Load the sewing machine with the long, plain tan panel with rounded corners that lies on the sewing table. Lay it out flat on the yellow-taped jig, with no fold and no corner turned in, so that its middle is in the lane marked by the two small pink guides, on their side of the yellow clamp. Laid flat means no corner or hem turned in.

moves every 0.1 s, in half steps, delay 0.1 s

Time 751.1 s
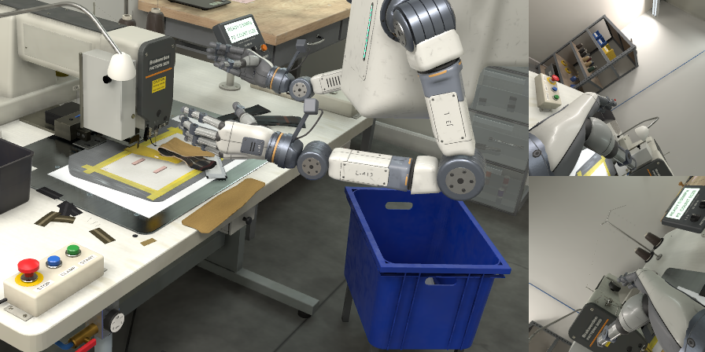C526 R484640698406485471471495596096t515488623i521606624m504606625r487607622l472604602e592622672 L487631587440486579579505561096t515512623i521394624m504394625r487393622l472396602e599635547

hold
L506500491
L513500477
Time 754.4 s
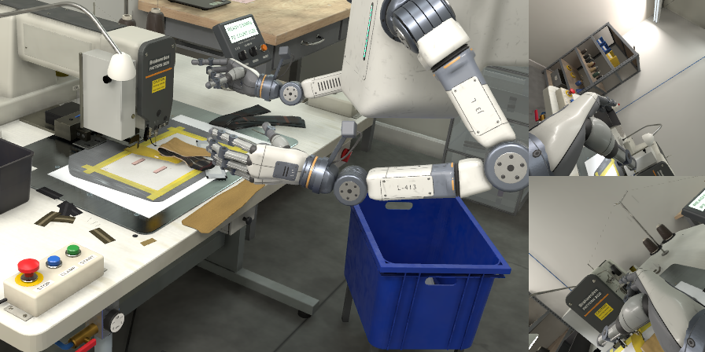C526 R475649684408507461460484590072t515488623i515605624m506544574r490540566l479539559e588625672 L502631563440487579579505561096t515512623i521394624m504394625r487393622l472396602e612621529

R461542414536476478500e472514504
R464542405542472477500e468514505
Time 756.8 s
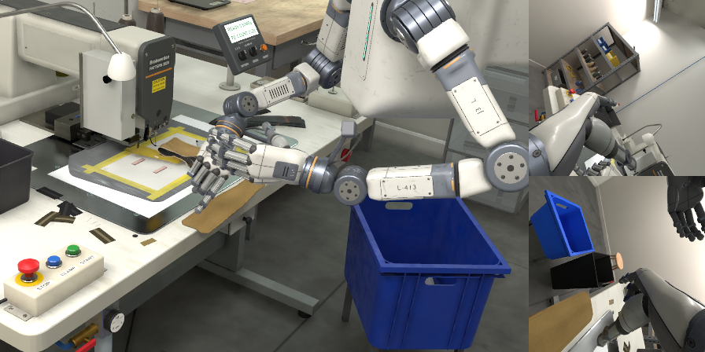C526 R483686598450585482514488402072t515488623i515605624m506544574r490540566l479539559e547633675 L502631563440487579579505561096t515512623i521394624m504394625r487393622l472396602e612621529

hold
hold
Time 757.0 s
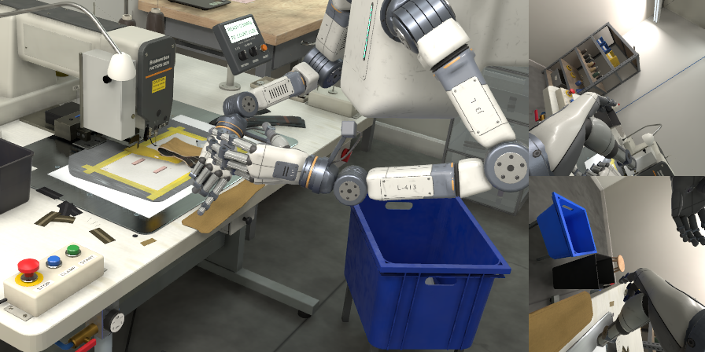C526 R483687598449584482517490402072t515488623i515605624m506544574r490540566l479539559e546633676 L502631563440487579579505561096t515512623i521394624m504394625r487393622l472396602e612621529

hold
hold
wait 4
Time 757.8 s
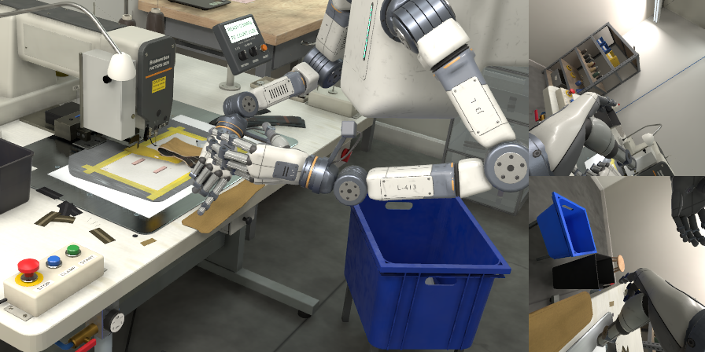C526 R483687598449584482517490402072t515488623i515605624m506544574r490540566l479539559e546633676 L502631563440487579579505561096t515512623i521394624m504394625r487393622l472396602e612621529

R503532495t500511501i500484501
R503542493t500513500i500487500
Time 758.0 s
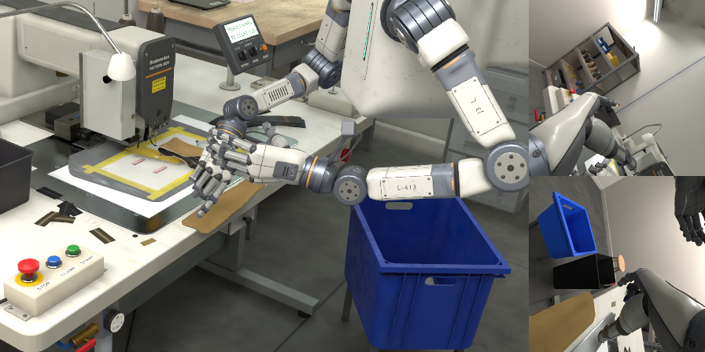C526 R484689597449584482517490402058t515495625i515593625m506544574r490540566l479539559e546633675 L502631563440487579579505561096t515512623i521394624m504394625r487393622l472396602e612621529

R501536494t500510500i500495500
R500524498t500511500i500495500
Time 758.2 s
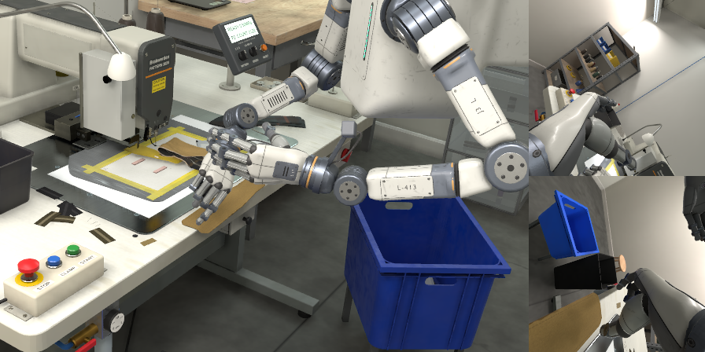C526 R484694596449584482517490402048t515502624i515586625m506544574r490540566l479539559e545634674 L502631563440487579579505561096t515512623i521394624m504394625r487393622l472396602e612621529

R502512500t500510500i500487499m500500499r500500499
Rt500503500i500497500m501500500r499500500
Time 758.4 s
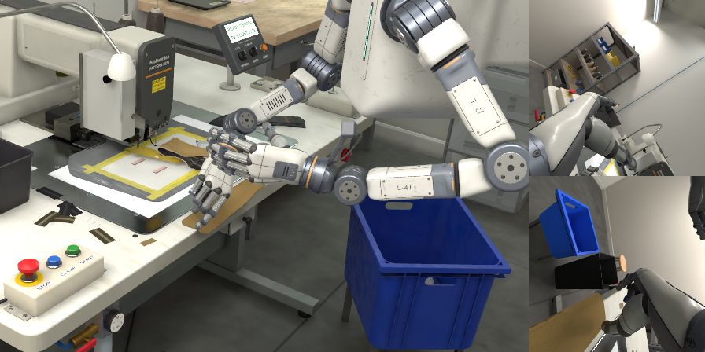C526 R484696596449584482517490402040t515508625i515584625m506544574r490540566l479539559e545634673 L502631563440487579579505561096t515512623i521394624m504394625r487393622l472396602e612621529

R500500500500502498500t500507500i500492500r500500499
R500500500t500499500i500505501m500500501r500499500
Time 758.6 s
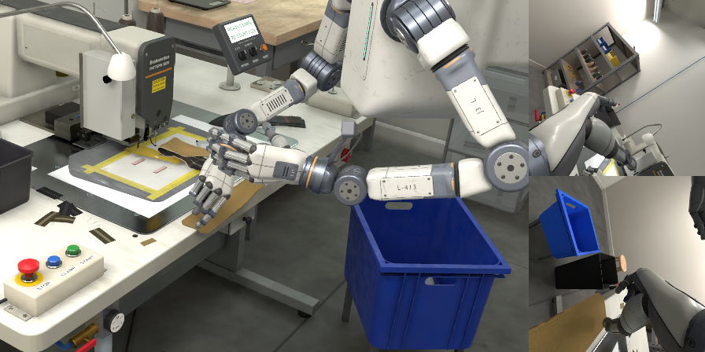C526 R484696596449584482517490402034t515511625i515578625m506544574r490540566l479539559e545634673 L502631563440487579579505561096t515512623i521394624m504394625r487393622l472396602e612621529

R500500500500500500500r501500500
Ri500505500r500500501
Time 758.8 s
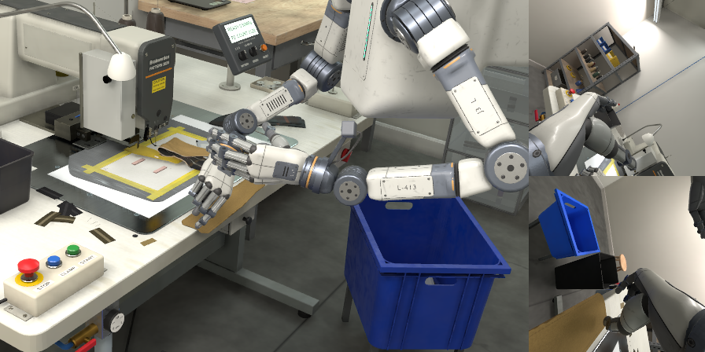C526 R484696596450585483516489402033t515513625i515579626m506544574r490540566l479539559e545634673 L502631563440487579579505561096t515512623i521394624m504394625r487393622l472396602e612621529

Rt500499500
Rr499500500
R500504500
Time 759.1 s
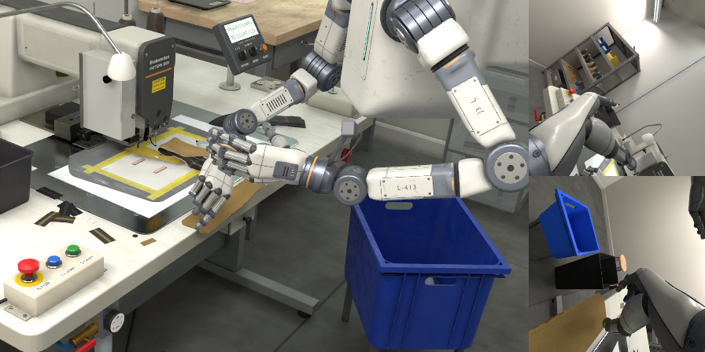C526 R484696596449584482517489402037t515511625i515582625m506544575r490540567l479539559e545634673 L502631563440487579579505561096t515512623i521394624m504394625r487393622l472396602e612621529

R500508500
R502510500
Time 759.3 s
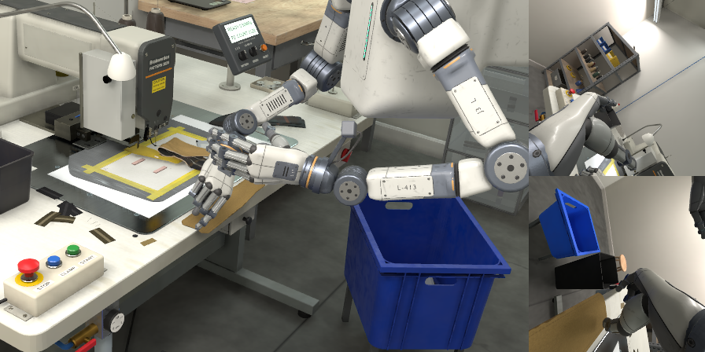C526 R484697596449584482517490402037t515511625i515582625m506544575r490540566l479539559e545634673 L502631563440487579579505561096t515512623i521394624m504394625r487393622l472396602e612621529

R500510502
R500510500
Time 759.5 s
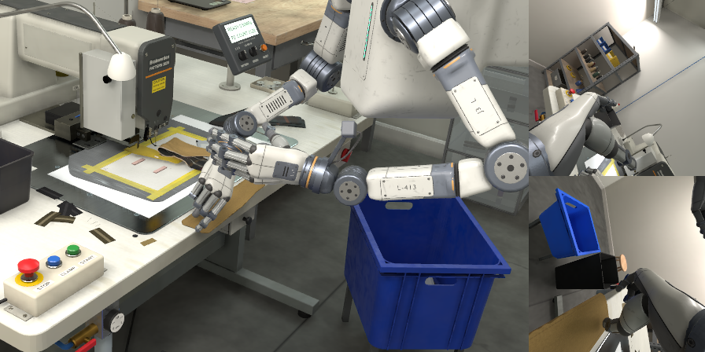C526 R484698596449584482517490402037t515511625i515582625m506544575r490540566l479539559e545634672 L502631563440487579579505561096t515512623i521394624m504394625r487393622l472396602e612621529

R500510500
R500512500
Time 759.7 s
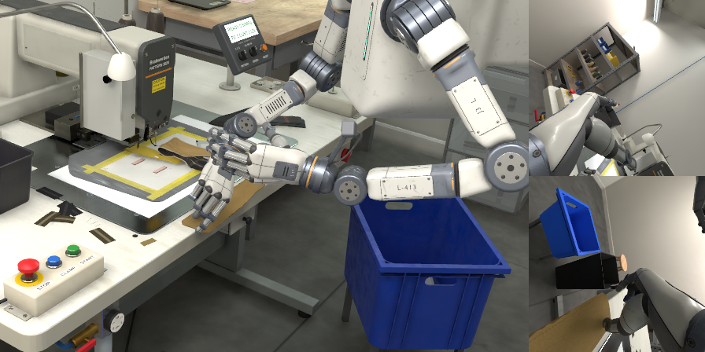C526 R484699596449584482517489402037t515511625i515582625m506544575r490540566l479539559e544634672 L502631563440487579579505561096t515512623i521394624m504394625r487393622l472396602e612621529

R500510500
R500498500
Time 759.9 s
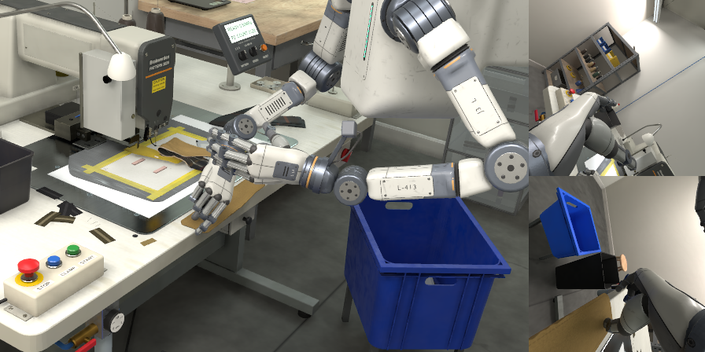C526 R484700596449584482517490402036t513511624i515582625m506544575r490540566l479539559e544634672 L502631563440486579579505561096t515512623i521394624m504394625r487393622l472396602e612621529

hold
Rt502500500
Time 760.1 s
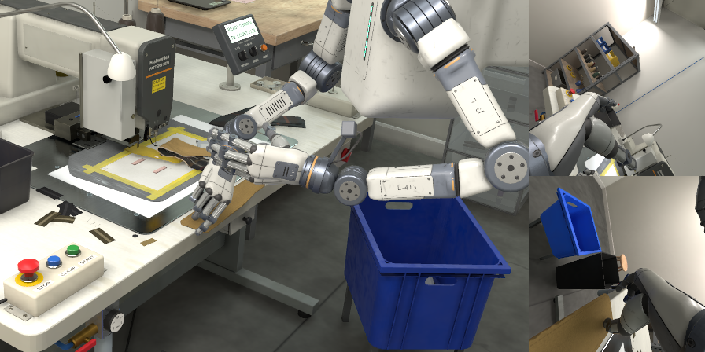C526 R484699596449584483517490402037t514511625i515582625m506544575r490540566l479539559e544634672 L502631563440487579579505561096t515512623i521394624m504394625r487393622l472396602e612621529

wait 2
R500500500
hold
R500502500
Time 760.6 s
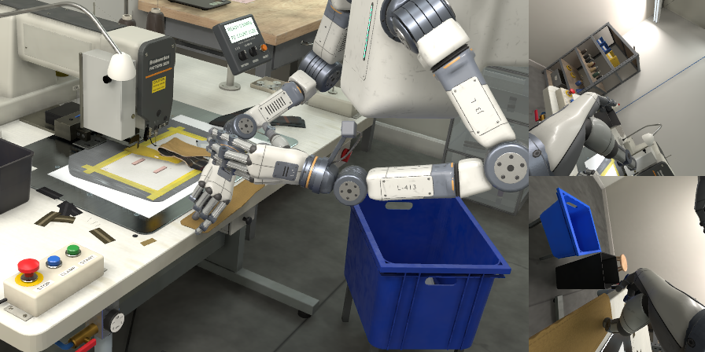C526 R484700596449584482517490402036t515511624i515582625m506544575r490540566l479539559e544634672 L502631563440486579579505561096t515512623i521394624m504394625r487393622l472396602e612621529

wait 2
R500502500502500498500
R500504498505500497500
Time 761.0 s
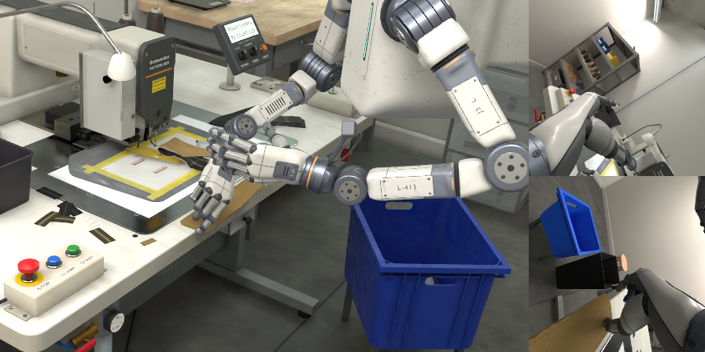C526 R484700596449584483517490402036t515511624i515582625m506544575r490540566l479539559e544634672 L502631563440486579579505561096t515512623i521394624m504394625r487393622l472396602e612621529

R501506494513500495500
R500508492523500493500
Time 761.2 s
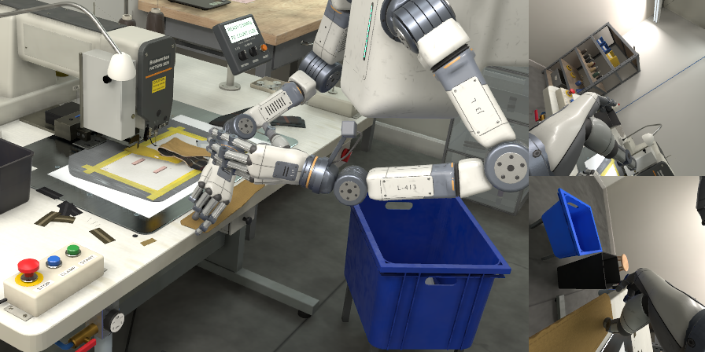C526 R484700596451586485516493402036t514511624i515582625m506544575r490540566l479539559e544635670 L502631563440487579579505561096t515512623i521394624m504394625r487393622l472396602e612621529

R500508490531502491500
R500508492532504489500
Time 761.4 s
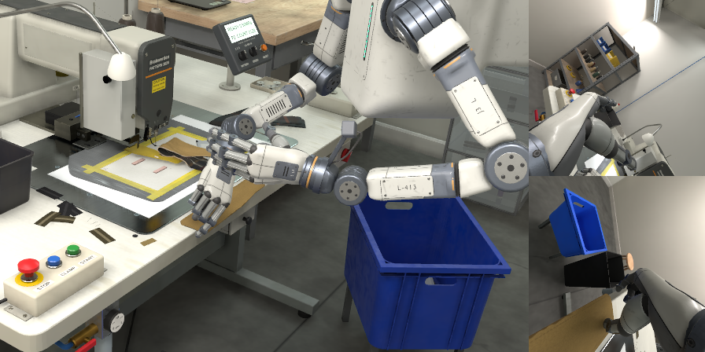C526 R484701596452587491517499401037t514510624i515582625m506544575r490540566l479539559e544636668 L502631563440487579579505561096t515512623i521394624m504394625r487393622l472396602e612621529

R500508492532504489500t502501500
R501510494533504491500
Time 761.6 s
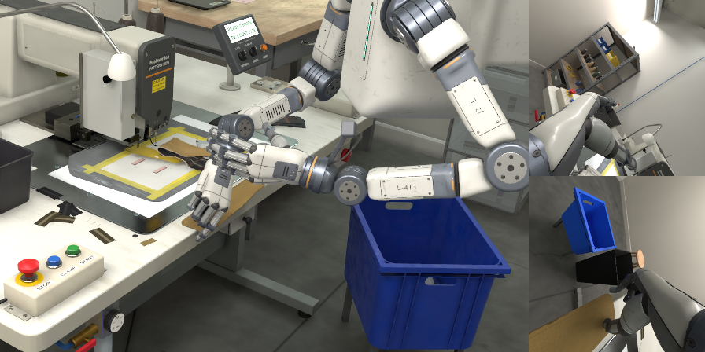C526 R485702595456590503516511402037t514511624i515582625m506544575r490540566l479539559e543637663 L502631563440487579579505561096t515512623i521394624m504394625r487393622l472396602e612621529

R503512493533502491500
R503514493532502489500
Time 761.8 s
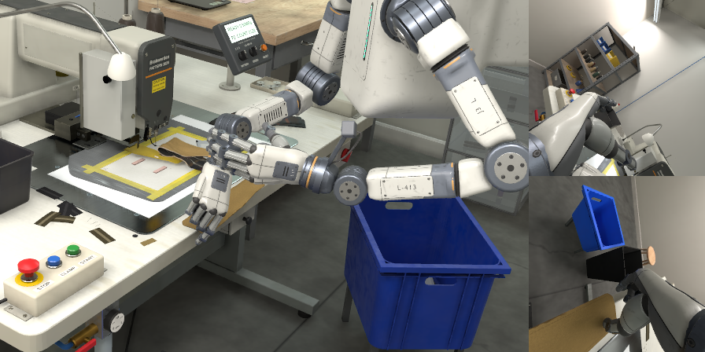C526 R485703595459590514515522404037t515511624i515582625m506544575r490540566l479539559e542638658 L502631563440487579579505561096t515512623i521394624m504394625r487393622l472396602e612621529

R503514495530502489500
R503514497530502489500t502502500
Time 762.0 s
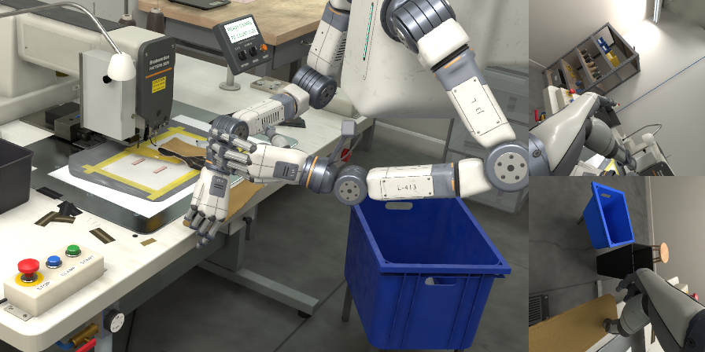C526 R485704595463589526515533407038t514510624i515582625m506544575r490540566l479539559e539639652 L502631563440486579579505561096t515512623i521394624m504394625r487393622l472396602e612621529

R503512497529502492500t503503500
R503510497521502493500
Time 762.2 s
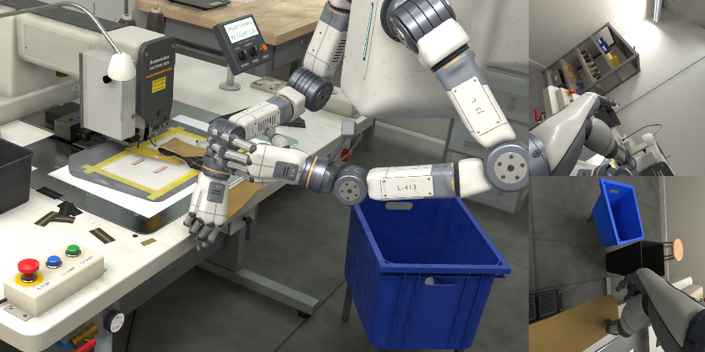C526 R486705595466587536516543411038t514509624i515582625m506544575r490540566l479539559e536638647 L502631563440487579579505561096t515512623i521394624m504394625r487393622l472396602e612621529

R502506498511502496500
R502504498505500497500t503504500
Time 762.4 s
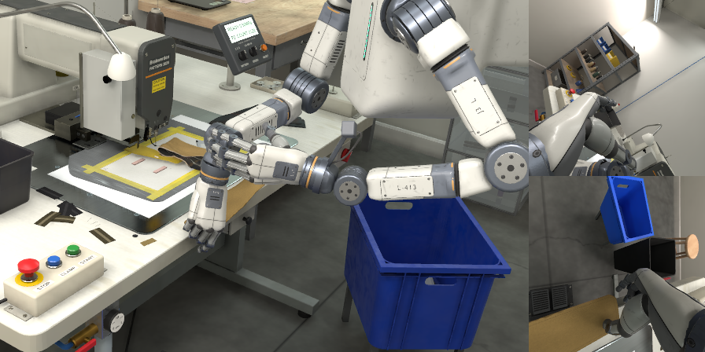C526 R486706595468584544517551416038t514509624i515582625m506544575r490540566l479539559e534638643 L502631563440486579579505561096t515512623i521394624m504394625r487393622l472396602e612621529

Rt503505500
R500502500
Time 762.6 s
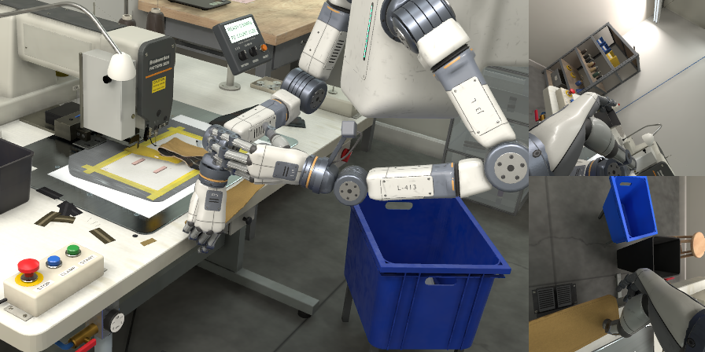C526 R486706594469583547517553417038t515509624i515582625m506544575r490540566l479539559e533637641 L502631563440486579579505561096t515512623i521394624m504394625r487393622l472396602e612621529

hold
R500502502t500511500i500491500
R501500504t500513500i500488500
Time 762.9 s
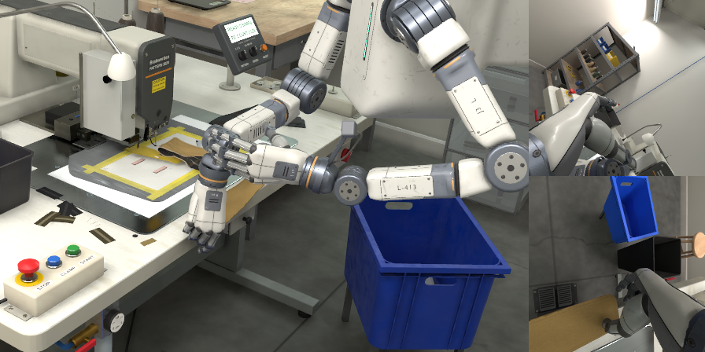C526 R486706594469583547517553417038t516510624i515582625m506544575r490540566l479539559e533637641 L502631563440486579579505561096t515512623i521394624m504394625r487393622l472396602e612621529

R499498506t499500500i500488500
R498498509496500499500t500498500i500488500
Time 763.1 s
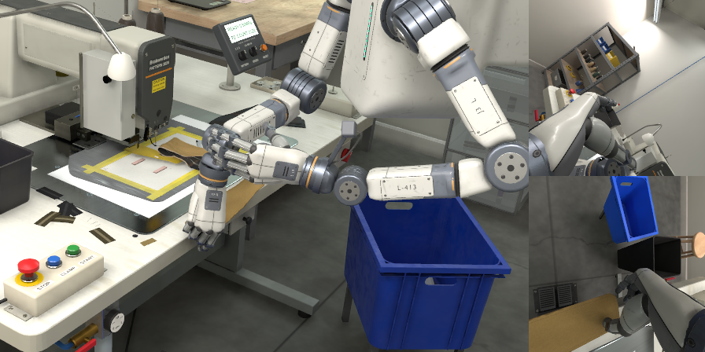C526 R486705595469583547517554417031t515513624i515575626m506544575r490540566l479539559e533637641 L502631563440486579579505561096t515512623i521394624m504394625r487393622l472396602e612621529

R498496511491500498500t501500500i500495500
R496492511485502495500t501509500i501495499m500500499r500500499e495500536
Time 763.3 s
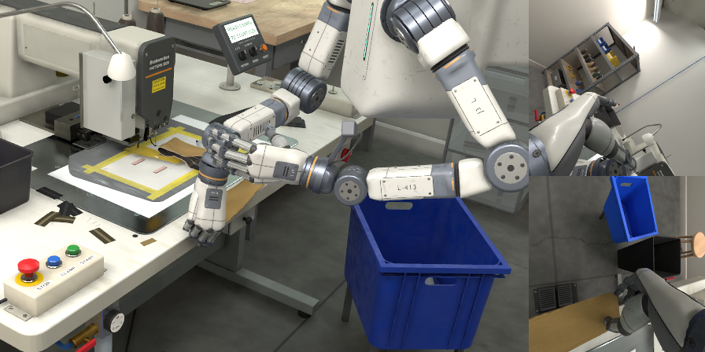C526 R486705596470583547517553417028t515513624i515569626m506544575r490540566l479539559e533637642 L502631563440486579579505561096t515512623i521394624m504394625r487393622l472396602e612621529

R496488511478502494500t500508500i500494500r501500500e488496548
R496488511474502491500t500513500i500495500e490494551
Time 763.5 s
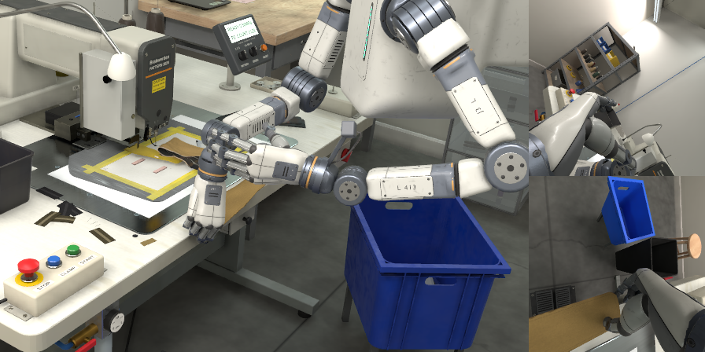C526 R486705597471586542518548414025t515514624i516566625m506544575r490540566l479539559e533637646 L502631563440486579579505561096t515512623i521394624m504394625r487393622l472396602e612621529

R500490510471500490500t500512500e500494547
R501492512469500490500t500512500
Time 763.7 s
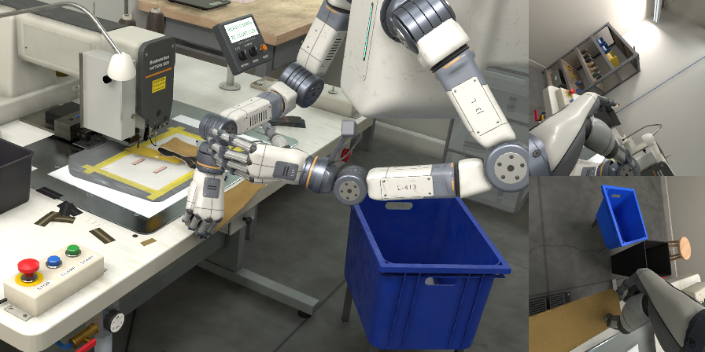C526 R485703598474590534518539410018t515520625i516562626m506544574r490540566l479539559e532637651 L502631563440487579579505561096t515512623i521394624m504394625r487393622l472396602e612621529

R500494510472502492500t501503499i501495499r499500500
R500496508478502492500t501509498i502487497m500500498r499500498l500500498
